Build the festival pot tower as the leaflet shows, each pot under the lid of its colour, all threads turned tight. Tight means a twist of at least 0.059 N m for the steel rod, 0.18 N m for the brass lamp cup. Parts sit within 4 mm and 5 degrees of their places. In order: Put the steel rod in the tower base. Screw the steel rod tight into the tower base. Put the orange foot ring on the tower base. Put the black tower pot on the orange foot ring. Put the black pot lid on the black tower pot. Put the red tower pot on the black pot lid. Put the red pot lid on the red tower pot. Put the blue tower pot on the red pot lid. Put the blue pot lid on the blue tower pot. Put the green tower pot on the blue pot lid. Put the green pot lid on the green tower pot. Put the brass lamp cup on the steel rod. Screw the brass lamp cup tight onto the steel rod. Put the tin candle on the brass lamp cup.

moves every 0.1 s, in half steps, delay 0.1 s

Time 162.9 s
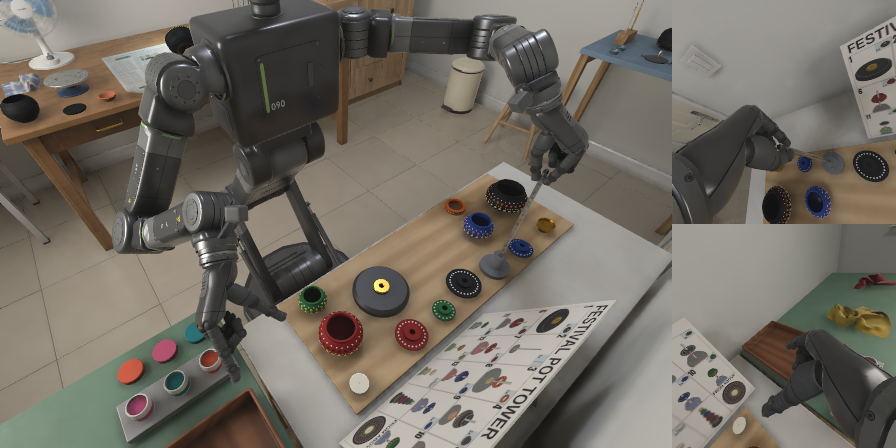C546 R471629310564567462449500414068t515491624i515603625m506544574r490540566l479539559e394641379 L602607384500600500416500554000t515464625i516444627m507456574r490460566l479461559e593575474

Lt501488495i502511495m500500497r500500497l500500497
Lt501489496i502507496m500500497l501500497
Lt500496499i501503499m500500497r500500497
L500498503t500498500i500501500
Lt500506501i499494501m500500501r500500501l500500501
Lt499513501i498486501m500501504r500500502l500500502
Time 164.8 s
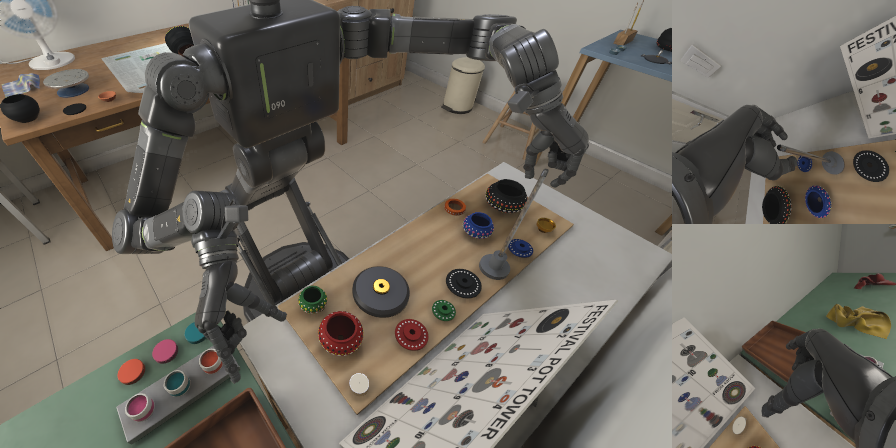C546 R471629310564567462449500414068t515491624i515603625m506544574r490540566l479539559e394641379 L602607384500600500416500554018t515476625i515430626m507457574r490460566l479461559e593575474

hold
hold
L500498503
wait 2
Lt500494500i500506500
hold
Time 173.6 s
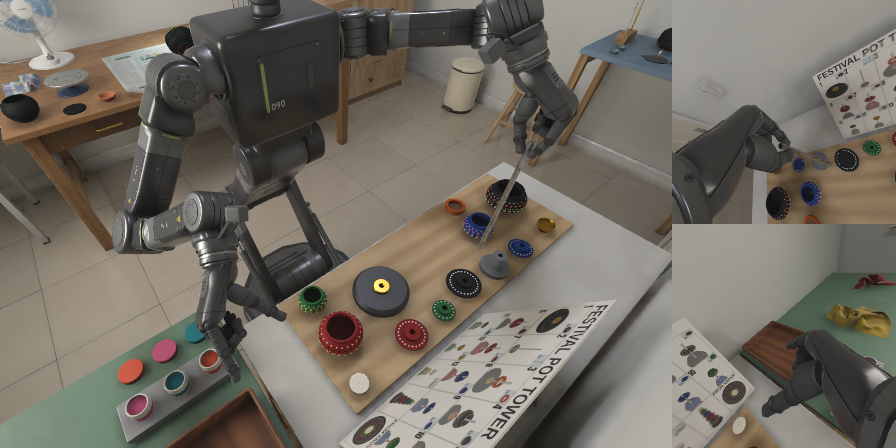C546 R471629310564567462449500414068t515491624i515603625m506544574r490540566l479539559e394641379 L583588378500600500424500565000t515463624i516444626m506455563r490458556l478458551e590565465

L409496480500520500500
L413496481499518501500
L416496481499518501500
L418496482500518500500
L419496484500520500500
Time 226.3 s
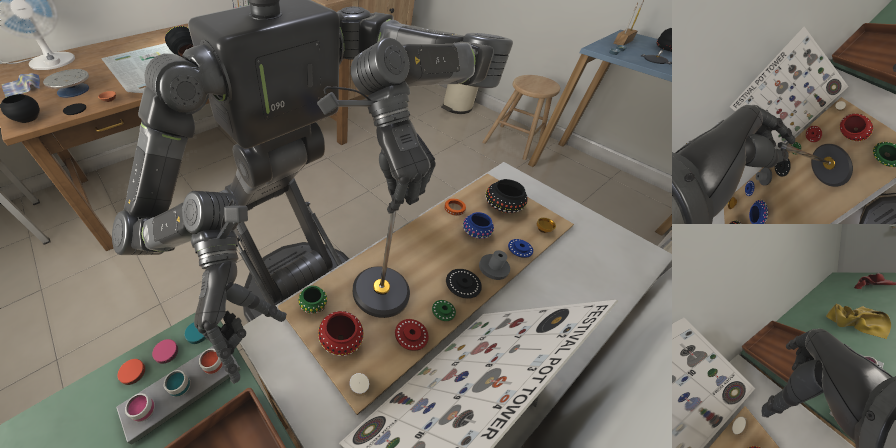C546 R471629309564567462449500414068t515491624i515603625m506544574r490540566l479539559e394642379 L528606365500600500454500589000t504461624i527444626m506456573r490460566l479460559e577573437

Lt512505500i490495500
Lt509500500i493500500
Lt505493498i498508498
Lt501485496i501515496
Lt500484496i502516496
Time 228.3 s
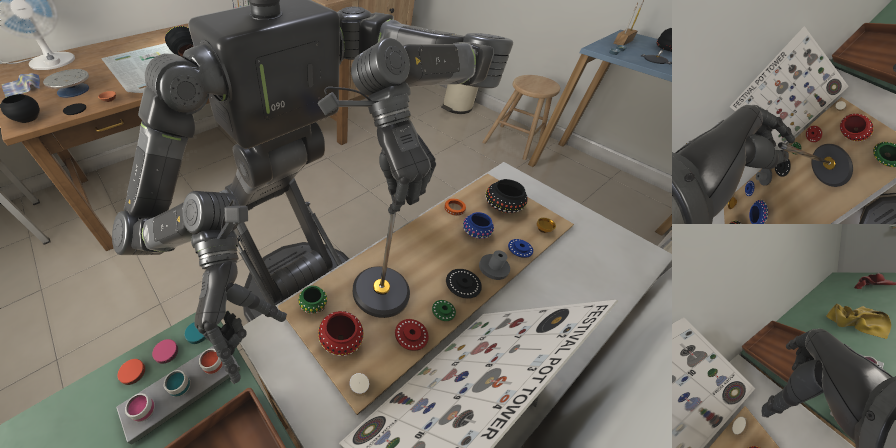C546 R471629309564567462449500414068t515491624i515603625m506544574r490540566l479539559e394642379 L528606365500600500454500589000t505462624i525442625m506456573r490460566l479460559e577573437

Lt511503500i492498500
Lt506496499i496505499
Lt503488497i501512497
Lt501483496i502517496
Lt497486496i502515496
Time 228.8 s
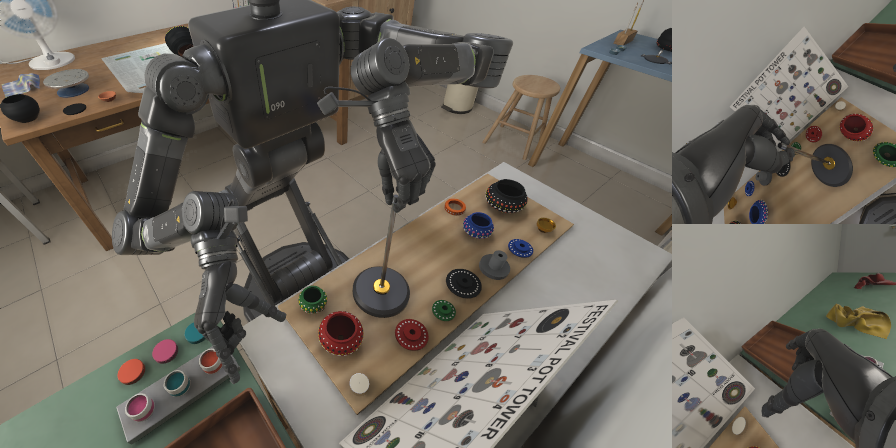C546 R471629309564567462449500414068t515491624i515603625m506544574r490540566l479539559e394641379 L527606365500600500454500589000t517462624i516442625m506456573r490460566l479460559e577573437

hold
Lt498486495i503514494
Lt499485495
Lt500484495
Li503514495
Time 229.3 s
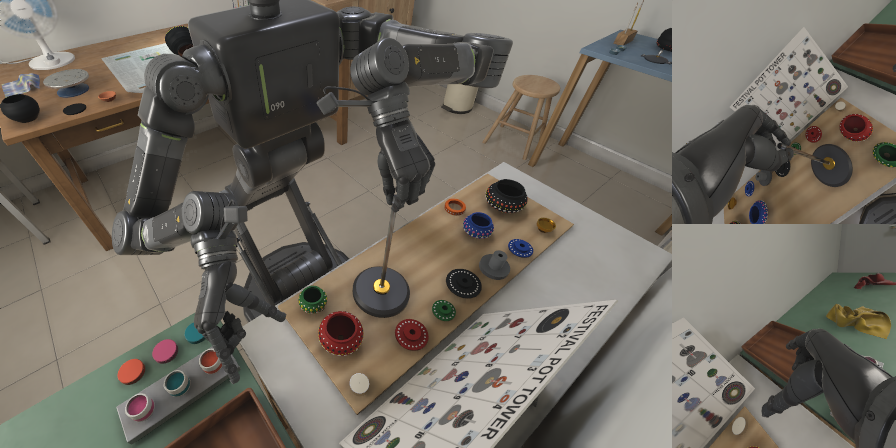C546 R471629309564567462449500414068t515491624i515603625m506544574r490540566l479539559e394641379 L527606365500600500454500589000t514462624i517444625m506456573r490460566l479460559e577573437

Lt501483495
Lt501483496
Li500512496
Lt494501500i504494502
Lt492503500i506493502
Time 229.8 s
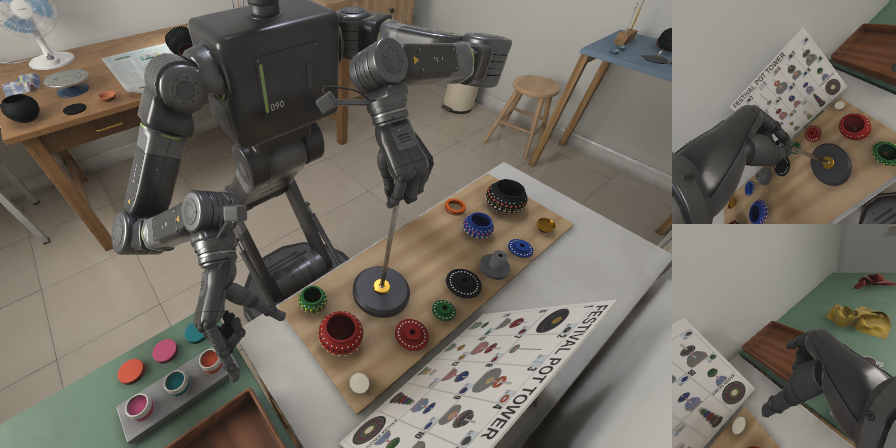C546 R471629310564567462449500414068t515491624i515603625m506544574r490540566l479539559e394641379 L527606365500600500454500589000t512457625i522451624m506456573r490460566l479460559e577573437

Lt491504500i506492502
Lt497503499i502493501
Lt504505499i496493500
Lt510506500i490494500
Lt511505500i490496500
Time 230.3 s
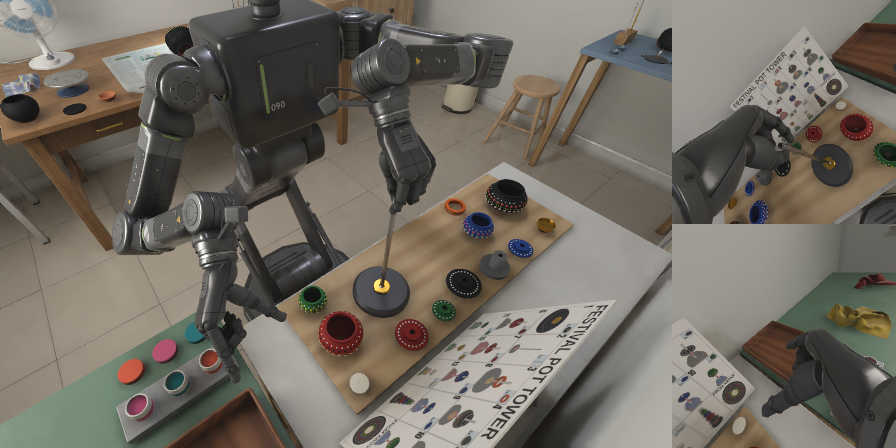C546 R471629309564567462449500414068t515491624i515603625m506544574r490540566l479539559e394641379 L528606365500600500454500589002t509464624i522439625m506456573r490460566l479460559e577573437

Lt508499500i494501500
Lt504491498i499509498
Lt501484496i502516496
Lt497485496i502516496
hold
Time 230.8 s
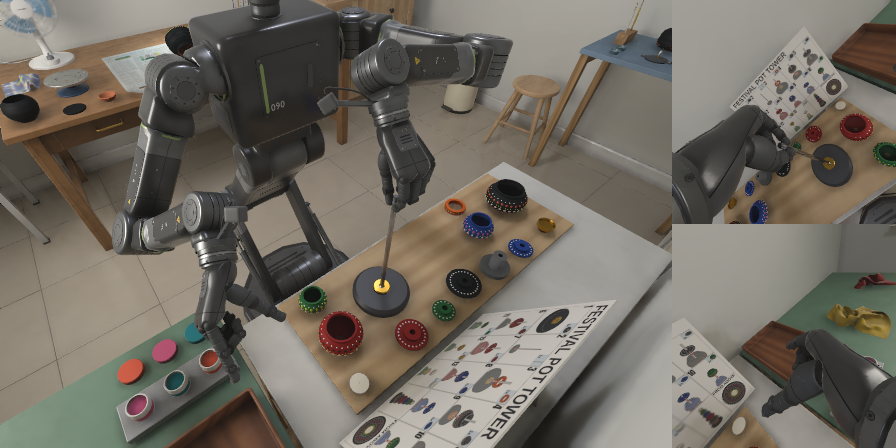C546 R471629309564567462449500414068t515491624i515603625m506544574r490540566l479539559e394641379 L527606365500600500454500589000t517462624i516443625m506456573r490460566l479460559e577573437

Lt497486495i502514495
Li503514494
Lt499485495i503514494
Lt500484495i503513495
Lt501484496
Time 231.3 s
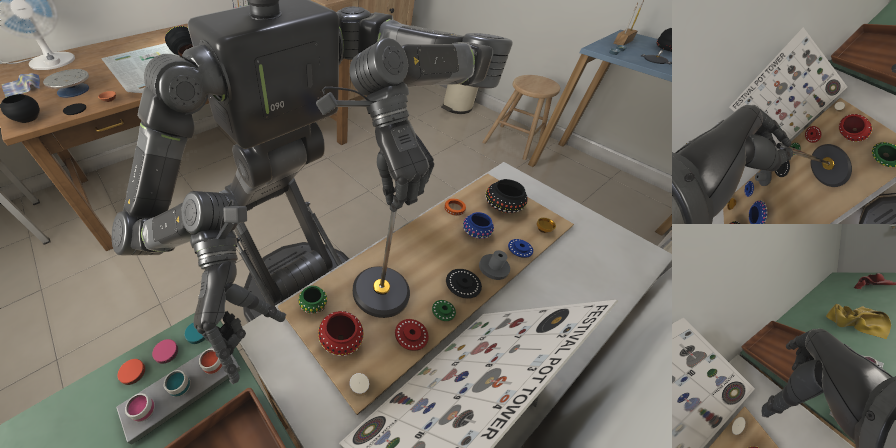C546 R471629309564567462449500414068t515491624i515603625m506544574r490540566l479539559e394641379 L527606365500600500454500589000t513461624i518445625m506456573r490460566l479460559e577573436

Li502513496
hold
Lt495501501i504494503
Lt493503500i505492502
Lt491503500i506491502
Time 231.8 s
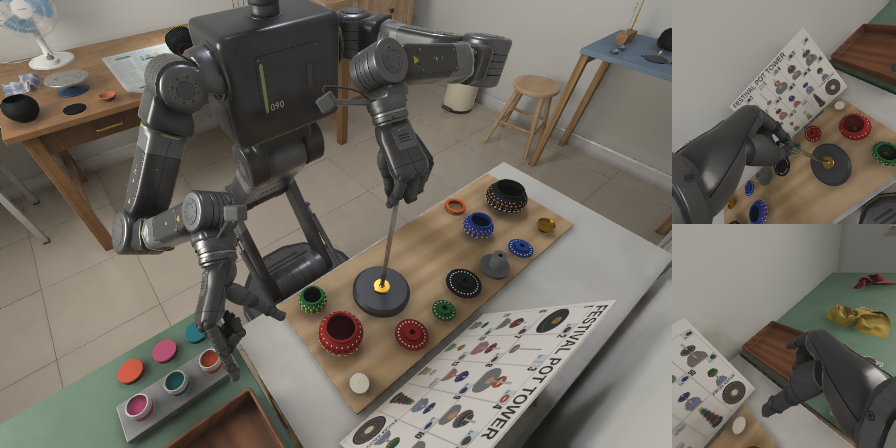C546 R471629310564567462449500414068t515491624i515603625m506544574r490540566l479539559e394642379 L527606365500600500454500589000t511459625i522450624m506456573r490460566l479460559e577573437

Lt495502499i503493501
Lt502504499i498494500
Lt508506500i492494500
Lt512506500i490495500
Lt509502500i492499500
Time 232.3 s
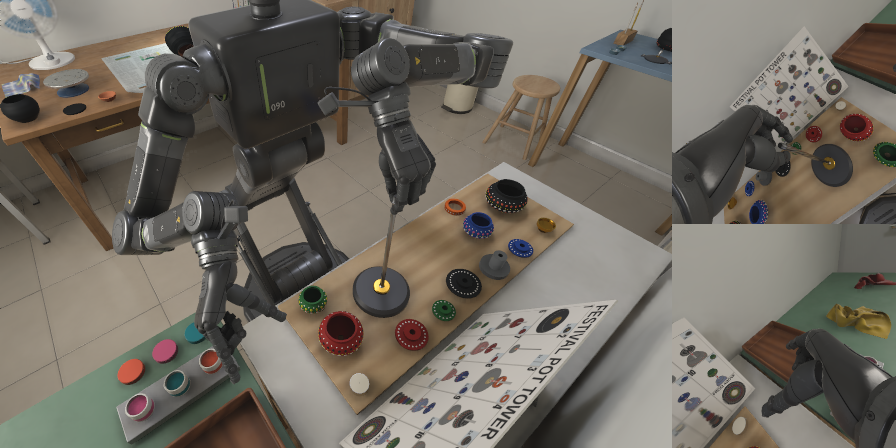C546 R471629309564567462449500414068t515491624i515603625m506544574r490540566l479539559e394641379 L528606365500600500454500589003t512466625i519438626m506456573r490460566l479460559e577573437

Lt505494498i497506499
Lt502486497i501514497
Lt501483496i503517496
Lt497486496i502515495
hold
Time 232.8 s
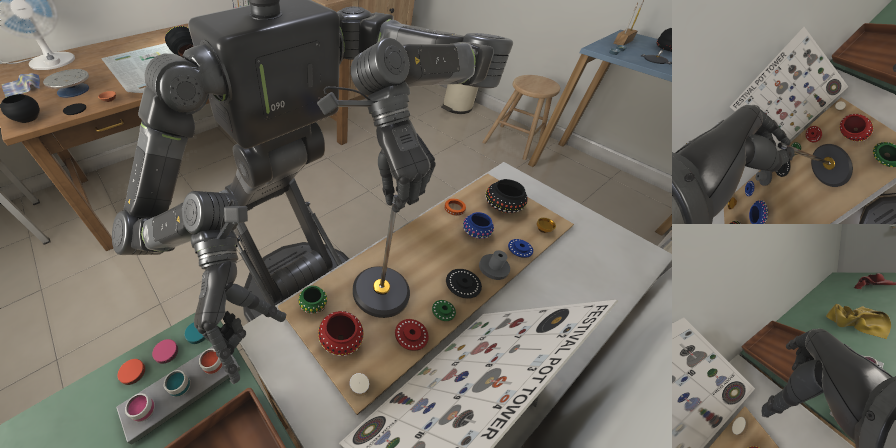C546 R471629309564567462449500414068t515491624i515603625m506544574r490540566l479539559e394641379 L527606365500600500454500589000t516461624i517443626m506456573r490460566l479460559e577573437

Lt498486495i502514494
Lt499485495
Lt500484495i504514495
hold
Lt501484495
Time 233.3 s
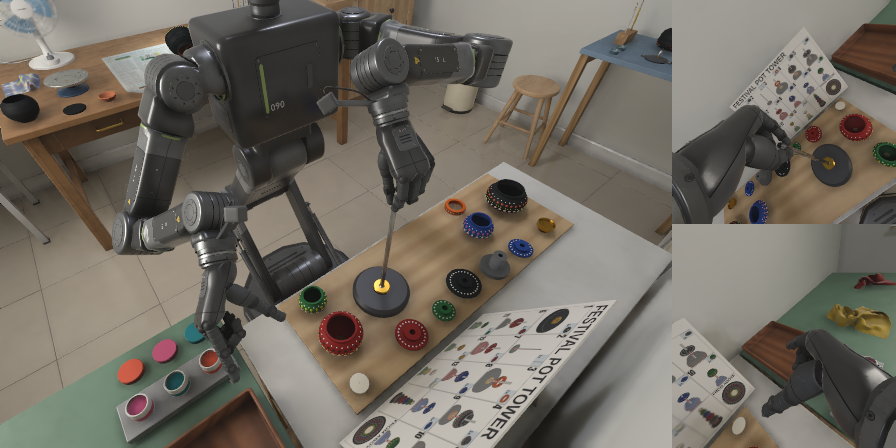C546 R471629310564567462449500414068t515491624i515603625m506544574r490540566l479539559e394641379 L527606365500600500454500589000t514461624i519444625m506456573r490460566l479460559e577573437

Lt501485496i500512496
Lt502488497i500506498
Lt494502501i504493503
Lt492504500i506491502
hold
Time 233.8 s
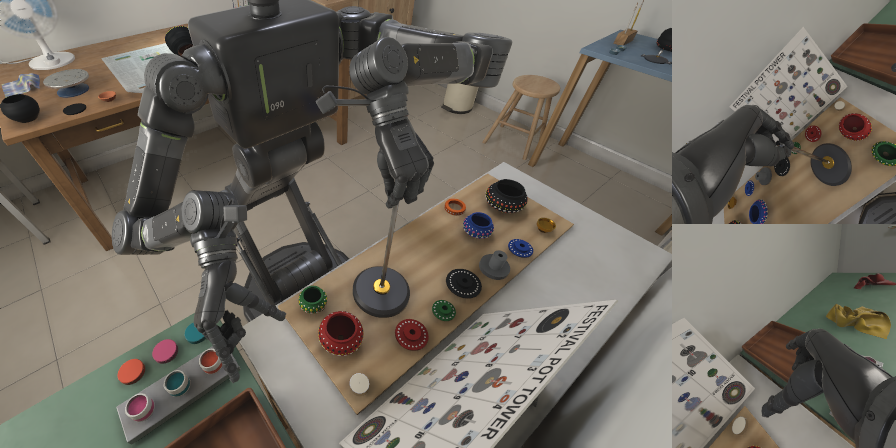C546 R471629310564567462449500414068t515491624i515603625m506544574r490540566l479539559e394641379 L527606365500600500454500589000t510459625i522450624m506456573r490460566l479460559e577573437

Lt498504499i501492501
Lt506506500i495493501
Lt510506500i490494500
Lt511504500i491497500
Lt507497499i495503499
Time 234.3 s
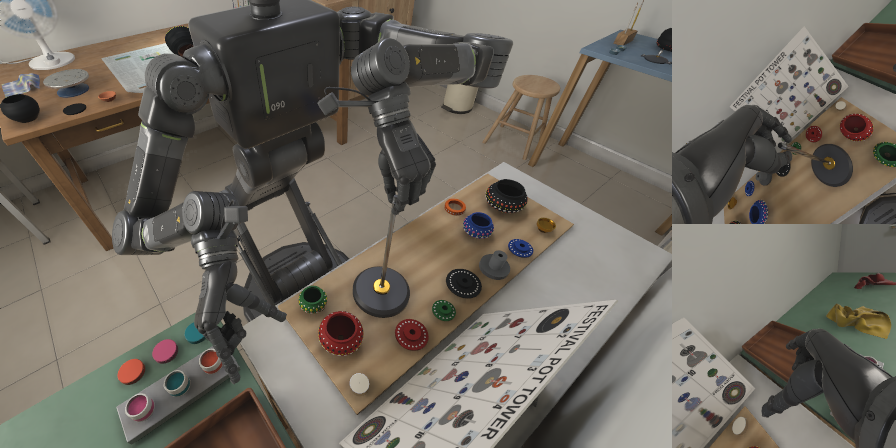C546 R471629309564567462449500414068t515491624i515603625m506544574r490540566l479539559e394641379 L528606365500600500454500589004t512466624i519438626m506456573r490460566l479460559e577573437

Lt503489498i500511498
Lt501483496i502517496
Lt497486496i502515495
Lt497487496i502514495
Lt498486495
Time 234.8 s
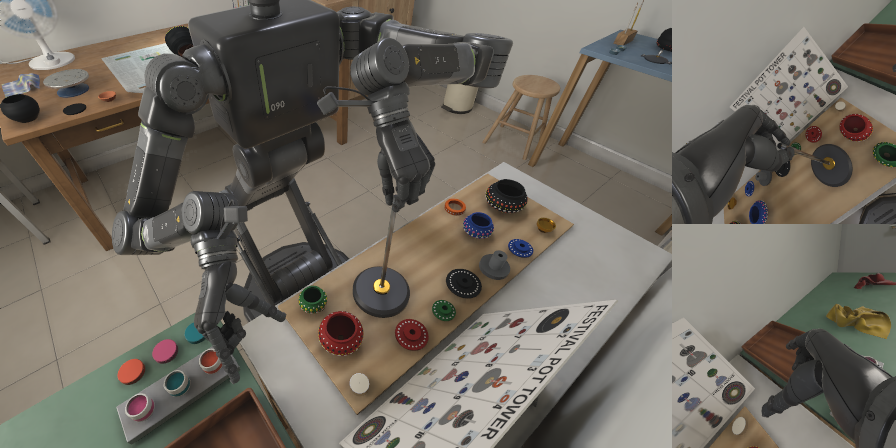C546 R471629309564567462449500414068t515491624i515603625m506544574r490540566l479539559e394641379 L527606365500600500454500589000t515461624i516443625m506456573r490460566l479460559e577573436

Li503514495
Lt499485495
Li503514495
Lt500484496
Li502513495
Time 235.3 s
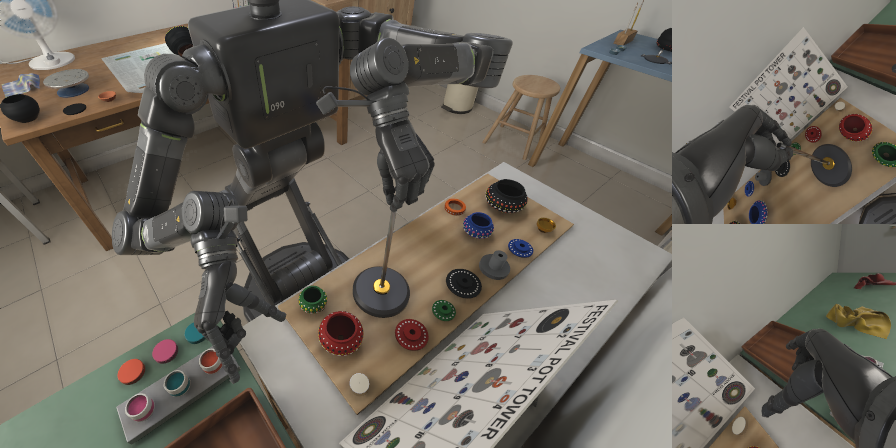C546 R471629310564567462449500414068t515491624i515603625m506544574r490540566l479539559e394641379 L527606365500600500454500589000t514461624i519445625m506456573r490460566l479460559e577573436

Lt502484496
Lt495501501i504494503
Lt492503500i505492503
Lt491504499i506492502
Lt496503499i503493501
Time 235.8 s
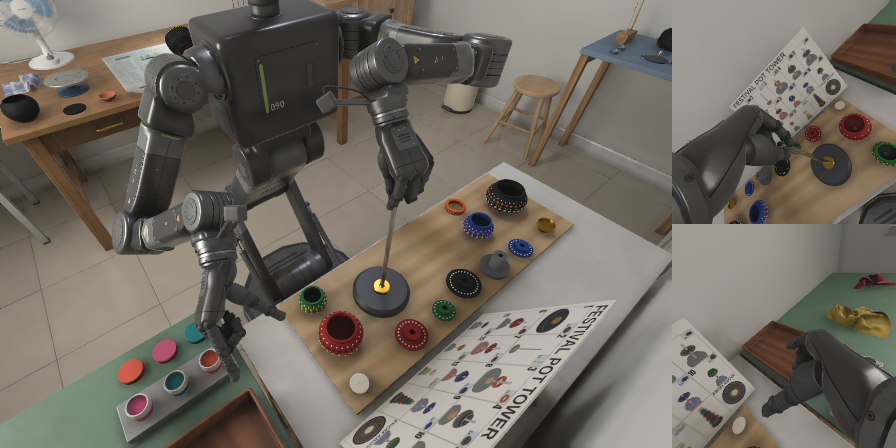C546 R471629310564567462449500414068t515491624i515603625m506544574r490540566l479539559e394642379 L527606365500600500454500589000t507460625i524447625m506456573r490460566l479460559e577573437

Lt503505500i497493500
Lt509506500i491493500
Lt512505500i490495500
Lt509501500i494500500
Lt504493498i498508498
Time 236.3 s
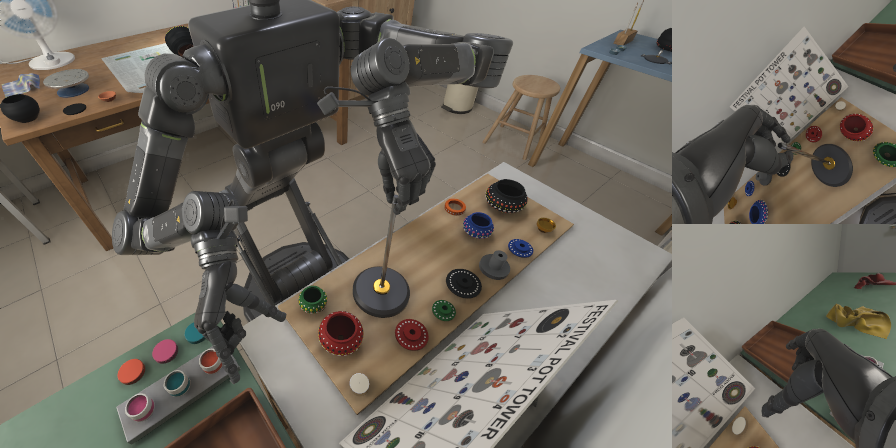C546 R471629309564567462449500414068t515491624i515603625m506544574r490540566l479539559e394641379 L527606365500600500454500589004t514466624i517437625m506456573r490460566l479460559e577573437

Lt501485496i501515496
Lt500483496i502517496
Lt497486496i502514496
hold
Lt498486495i503514494
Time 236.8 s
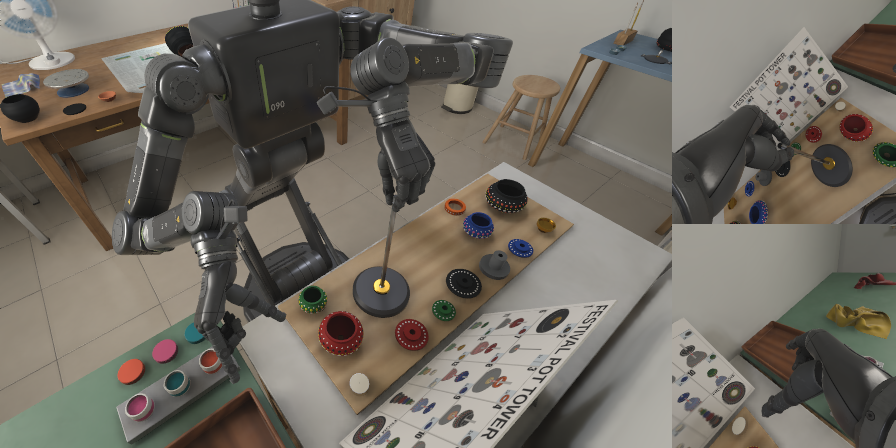C546 R471629309564567462449500414068t515491624i515603625m506544574r490540566l479539559e394641379 L527606365500600500454500589000t515461624i516443626m506456573r490460566l479460559e577573436

Lt499485495i503515494
Li503514495
Lt500484495i503514495
Lt501483496
hold
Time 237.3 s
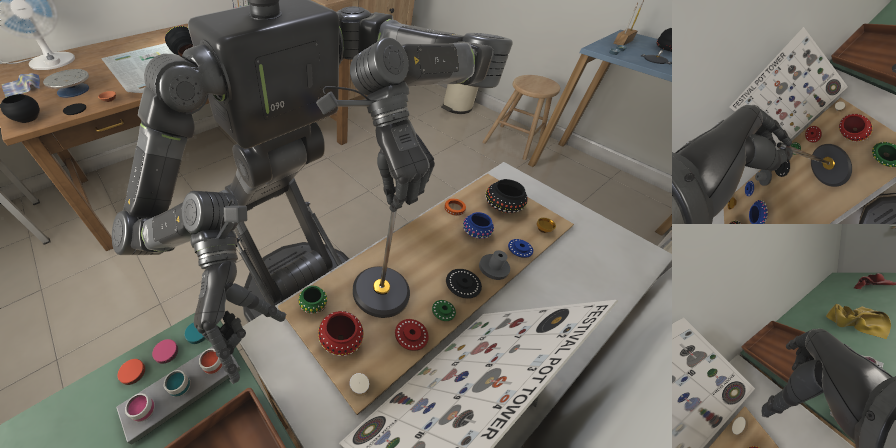C546 R471629310564567462449500414068t515491624i515603625m506544574r490540566l479539559e394641379 L527606365500600500454500589000t512460624i520446625m506456573r490460566l479460559e577573437

Li500508497
Lt494502500i504493503
Lt492505500i506491503
Li505491502
Lt499505500i500492501
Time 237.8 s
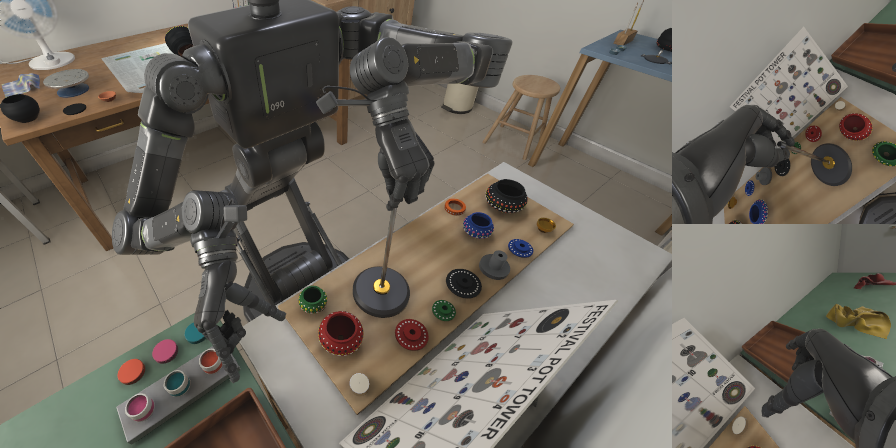C546 R471629310564567462449500414068t515491624i515603625m506544574r490540566l479539559e394642379 L527606365500600500454500589000t506460625i525446625m506456573r490460566l479460559e577573437

Lt507506500i494493500
Lt511506500i489494500
Lt510502500i491498500
Lt506496499i496505499
Lt503488497i501513497
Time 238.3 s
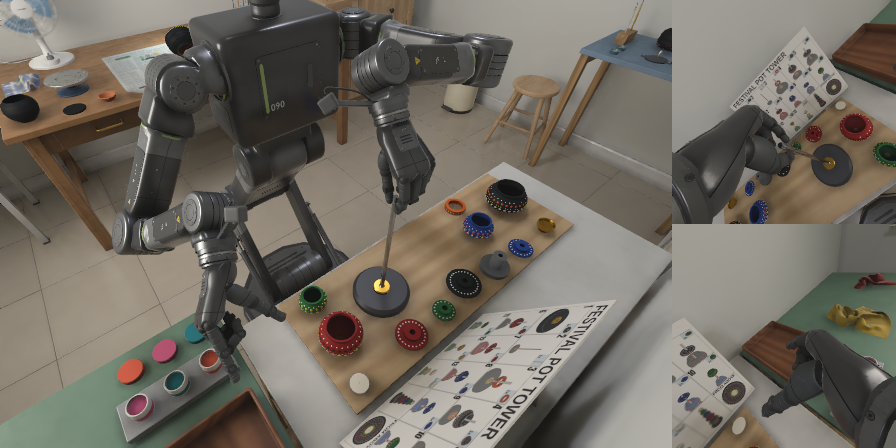C546 R471629309564567462449500414068t515491624i515603625m506544574r490540566l479539559e394641379 L527606365500600500454500589004t515466625i516438626m506456573r490460566l479460559e577573437

Lt501483495i502517495
Lt497486496i502515496
hold
Lt498486496i503514495
Lt499485495
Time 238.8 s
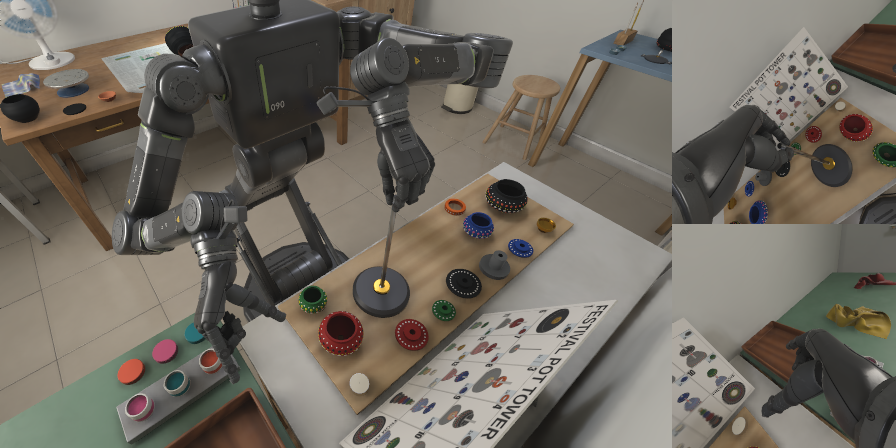C546 R471629309564567462449500414068t515491624i515603625m506544574r490540566l479539559e394641379 L527606365500600500454500589000t515462624i516443626m506456573r490460566l479460559e577573436

Lt499484495i503515494
Lt500484495
Li502514495
Lt502484496
hold
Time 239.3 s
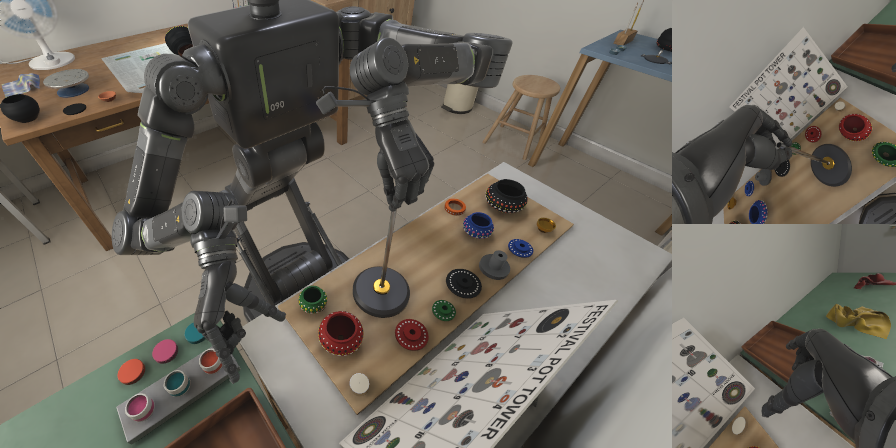C546 R471629310564567462449500414068t515491624i515603625m506544574r490540566l479539559e394641379 L527606365500600500454500589000t512459624i520448624m506456573r490460566l479460559e577573436

Lt495501501i504493503
Lt493504500i506491503
Lt492504500i506491503
Lt497504499i502493501
Lt505506500i496493500
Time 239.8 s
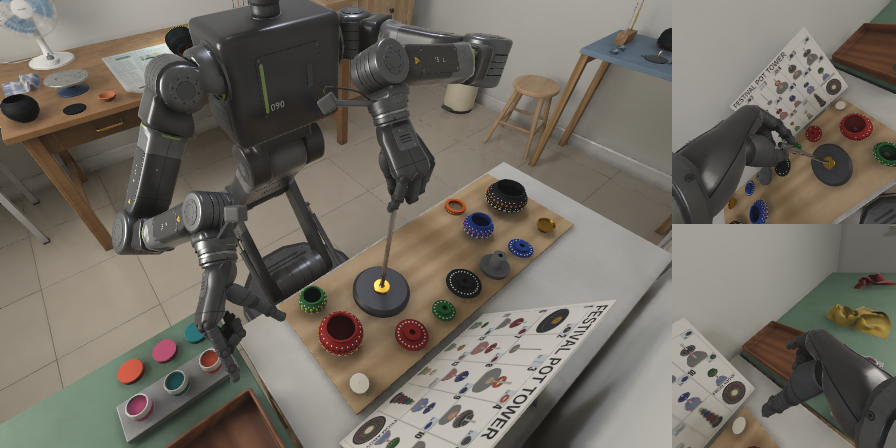C546 R471629310564567462449500414068t515491624i515603625m506544574r490540566l479539559e394642379 L528606365500600500454500589000t504460624i526445626m506456573r490460566l479460559e577573437

Lt510506500i490493500
Lt511505500i490495500
Lt507499499i494501499
Lt504491498i499510498
Lt501484496i502516496
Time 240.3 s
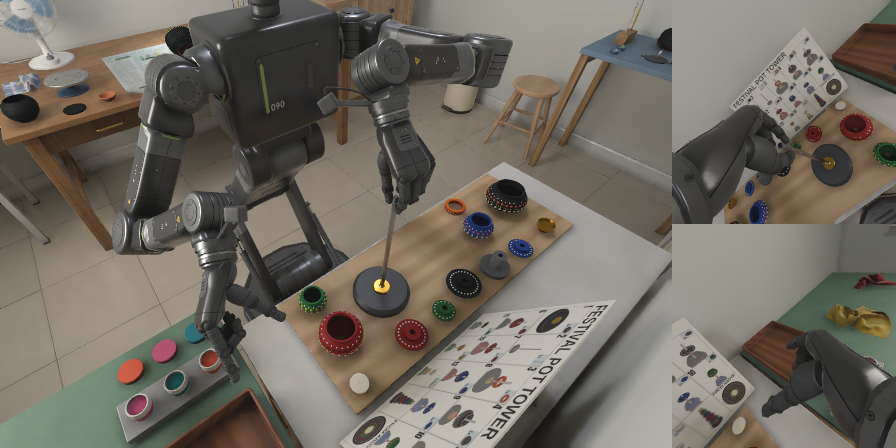C546 R471629309564567462449500414068t515491624i515603625m506544574r490540566l479539559e394641379 L527606365500600500454500589003t516465624i516439625m506456573r490460566l479460559e577573437

Lt498485496i503516496
hold
Lt498486496i502514495
hold
Lt500485495i502514494
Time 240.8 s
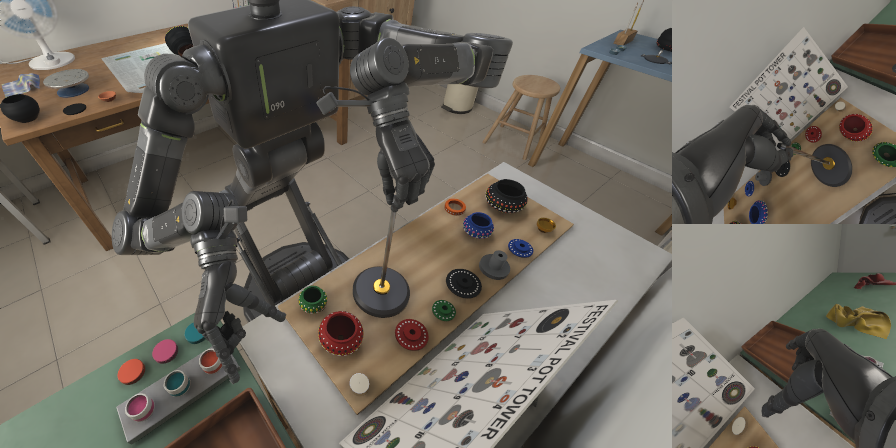C546 R471629309564567462449500414068t515491624i515603625m506544574r490540566l479539559e394641379 L527606365500600500454500589000t514461624i517444625m506456573r490460566l479460559e577573436

Lt501484495
Li503514495
Lt502484496
hold
Lt495501501i502493503
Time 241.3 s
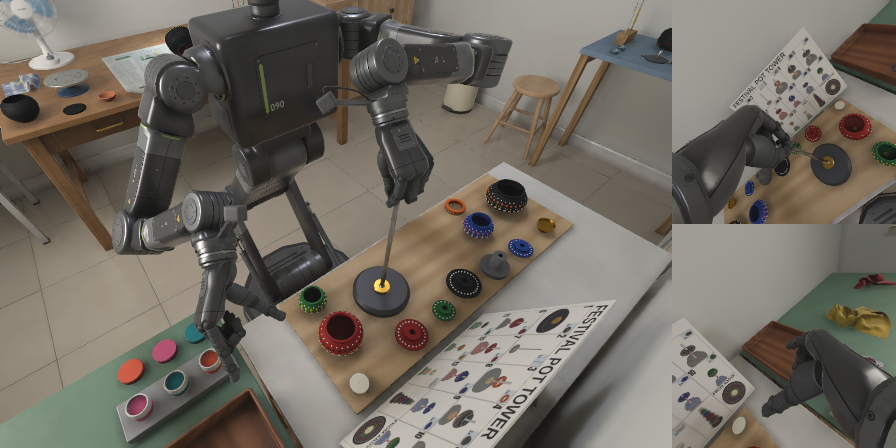C546 R471629310564567462449500414068t515491624i515603625m506544574r490540566l479539559e394641379 L527606365500600500454500589000t512456624i521453623m506456573r490460566l479460559e577573437

Lt493503500i504491503
Lt492504500i506491502
Lt496502499i504493501
Lt502505500i498494501
Lt508506500i492493500
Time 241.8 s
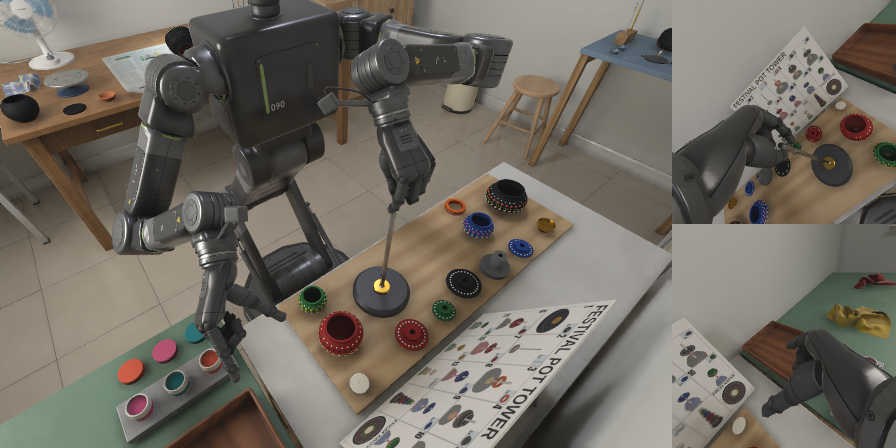C546 R471629309564567462449500414068t515491624i515603625m506544574r490540566l479539559e394642379 L528606365500600500454500589000t504461624i526443625m506456573r490460566l479460559e577573437

Lt512506500i490495500
Lt510502500i493499500
Lt505494499i497506499
Lt502486497i501514497
Lt500483495i502517495
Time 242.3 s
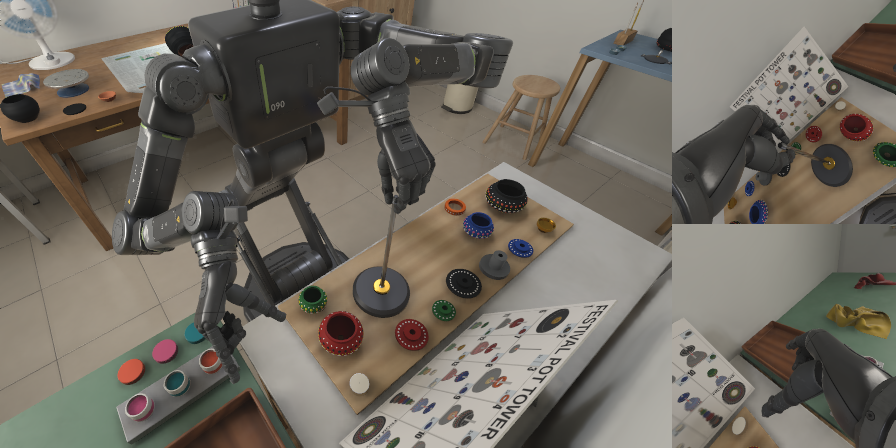C546 R471629309564567462449500414068t515491624i515603625m506544574r490540566l479539559e394641379 L527606365500600500454500589000t516463624i516441625m506456573r490460566l479460559e577573437

Lt497486496
hold
hold
Li503514495
Lt499487495
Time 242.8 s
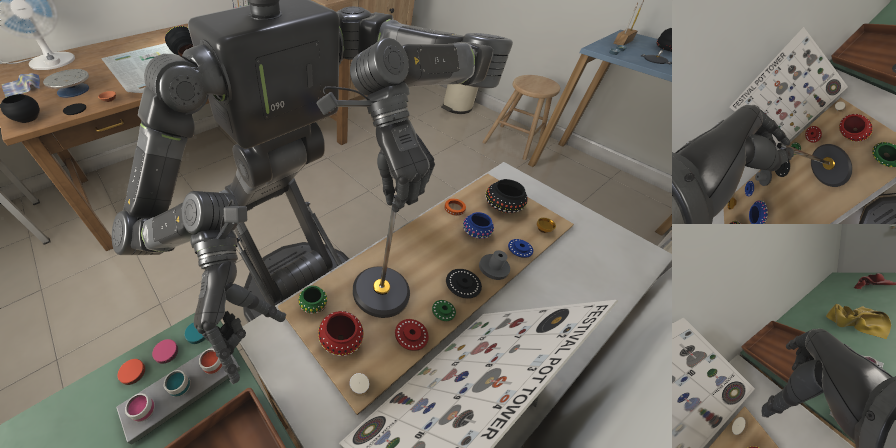C546 R471629309564567462449500414068t515491624i515603625m506544574r490540566l479539559e394641379 L527606365500600500454500589000t515461624i516443625m506456573r490460566l479460559e577573436

hold
hold
hold
Lt500486495
Lt503489496i500509496
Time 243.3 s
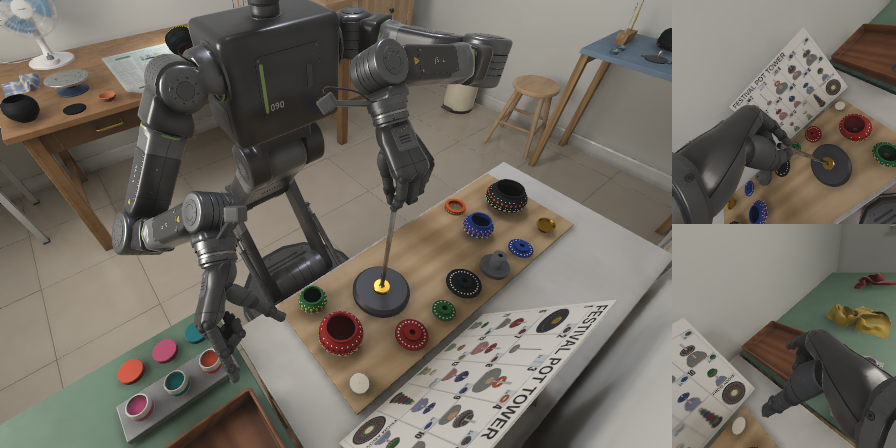C546 R471629309564567462449500414068t515491624i515603625m506544574r490540566l479539559e394641379 L527606365500600500454500589000t513461624i518444625m506456573r490460566l479460559e577573437

Lt502498499i500501499
Lt501505500i500494500
Lt500506500i500494500
hold
Lt500503500
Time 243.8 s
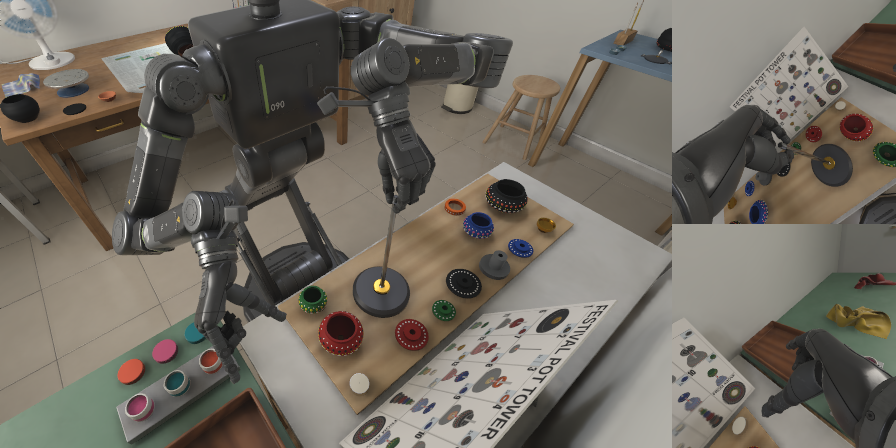C546 R471629310564567462449500414068t515491624i515603625m506544574r490540566l479539559e394642379 L528606365500600500454500589003t514466624i518439625m506456573r490460566l479460559e577573437

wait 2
Li499500500
Lt501501500i498500500m500500501l500501501
Li499500500
Lt501497500i499502500
Li500503500
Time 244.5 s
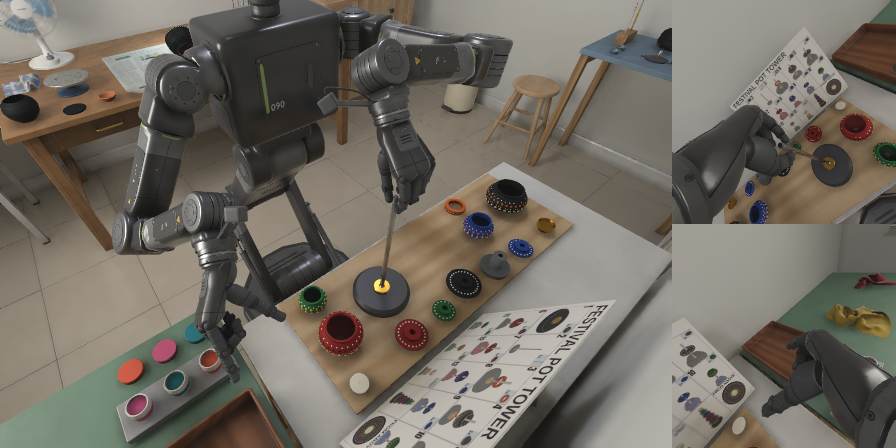C546 R471629309564567462449500414068t515491624i515603625m506544574r490540566l479539559e394641379 L527606365500600500454500589006t515468624i516438625m506456574r490460566l479461559e577573437

Lt500496500i500503500
Lt500497500i500504500
Lt500497500i500504500
Lt500497500i500504500
Lt500499500i500501500
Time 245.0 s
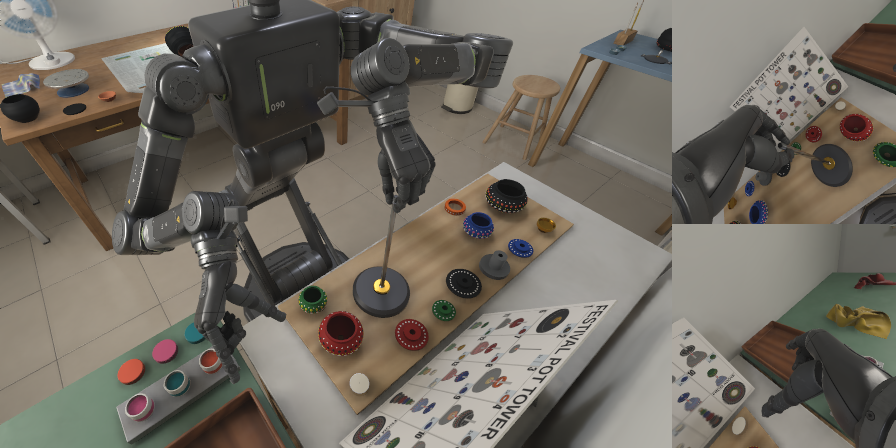C546 R471629309564567462449500414068t515491624i515603625m506544574r490540566l479539559e394641379 L527606365500600500454500589000t515463624i516442626m506456574r490460566l479461559e577573437

Lt501496498i501505498m500500499r500500499l500500499
Lt501491497i502509496m500500497r500500497l501500497
Lt501490496i502511496
Lt501490497m500500497r500500497l501499497
Lm500500497r500500497l501500497
Lt501490497m500500497l500500498
Li502511496m500500497r500500497l500500498
Lm500500497r500499497l500500498
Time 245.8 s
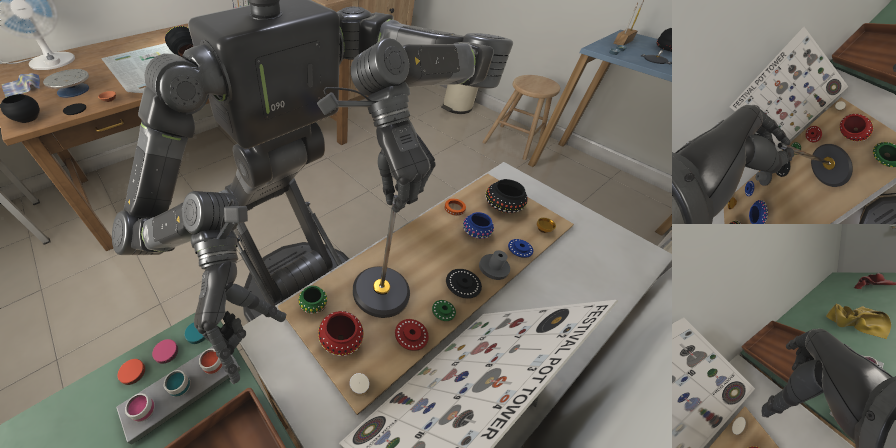C546 R471629309564567462449500414068t515491624i515603625m506544574r490540566l479539559e394641379 L527606365500600500454500589000t515462624i516443625m506456569r490460560l479461554e577573437

Lm500500497l500499498
Lm500500497r500499498l500499498
hold
Li501511496m500500497r500499498l500499499
hold
hold
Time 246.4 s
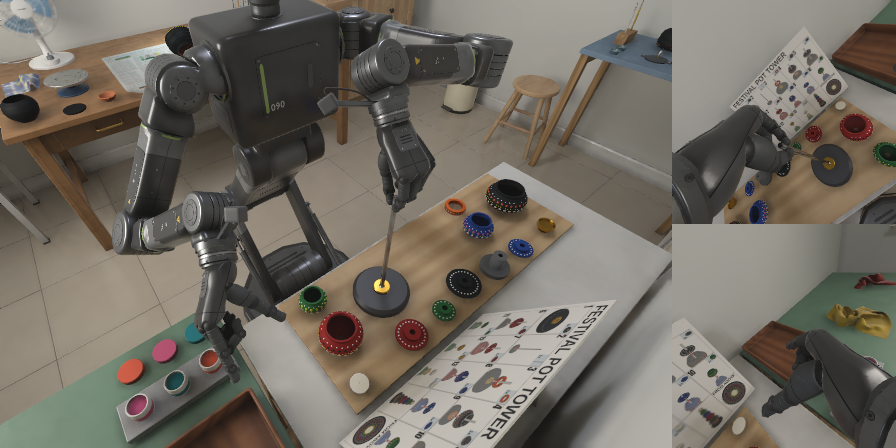C546 R471629309564567462449500414068t515491624i515603625m506544574r490540566l479539559e394641379 L527606365500600500454500589000t515462624i517443625m506456564r490458557l478459551e577573437

Li501510497m500500501r500500501l500500501
Lt500502500i501498500m500500503r500501502l500501502
Lt500505500i501495500m500500504r500501503
Li500496500r500501503l501501502
Lt501503500i499497500m500500503l501500502
Lt502501500r500500502
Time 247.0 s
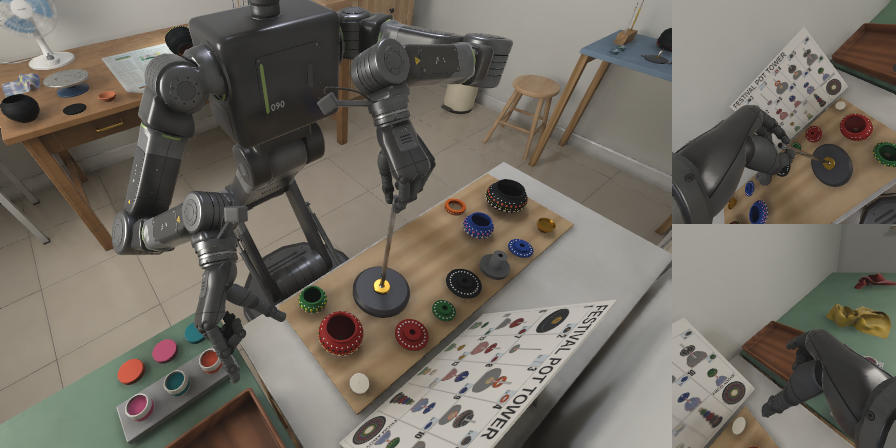C546 R471629309564567462449500414068t515491624i515603625m506544574r490540566l479539559e394641379 L527606365500600500454500589003t515466624i517439625m507456567r490459559l478460553e577573437

Lm500500502
Lt501496499i500505499r500500502l500500501
Lt500489498i501512498m500500501
Lt500483496i502517496m500500501l500500501
Lt497486496i502516495
Lt498487496m500500501
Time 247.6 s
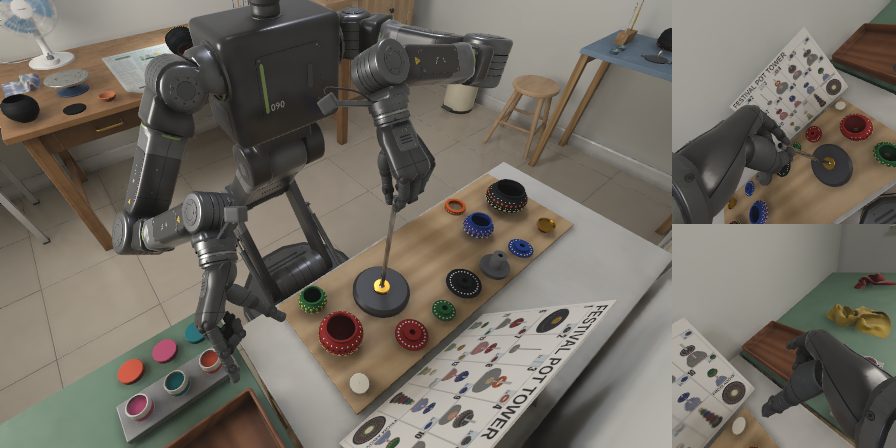C546 R471629309564567462449500414068t515491624i515603625m506544574r490540566l479539559e394641379 L527606365500600500454500589000t517462623i516443625m507456569r491459562l479460556e577573437

Lt498486495i503515494
Ll500500501
Lt499485495r500500501
Lt499484495i503515494
Lt500484495m500500501
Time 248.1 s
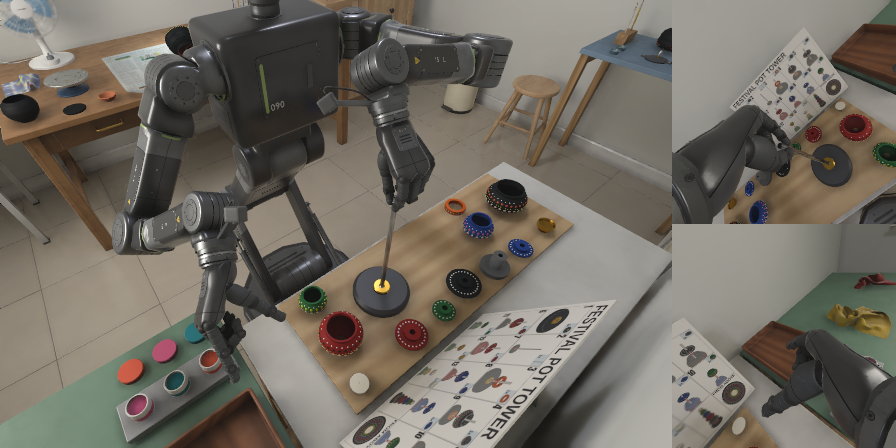C546 R471629309564567462449500414068t515491624i515603625m506544574r490540566l479539559e394641379 L527606365500600500454500589000t515461624i517444625m507456570r491459563l478460557e577573437

Lt501484496i503515495
hold
Lt495501501i503495503
Lt492503500i504491502
Lt491503500i505491502
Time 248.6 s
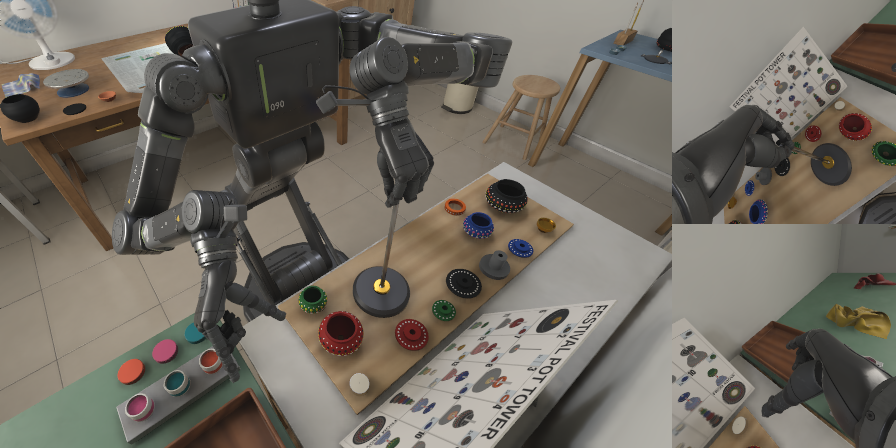C546 R471629310564567462449500414068t515491624i515603625m506544574r490540566l479539559e394642379 L527606365500600500454500589000t512459625i523451624m507456571r491459563l478460557e577573437

Lt496503499i502493501
Lt503505499i497494500
Lt510506500i492494500
Lt511505500i490496500
Lt508500500i493500500
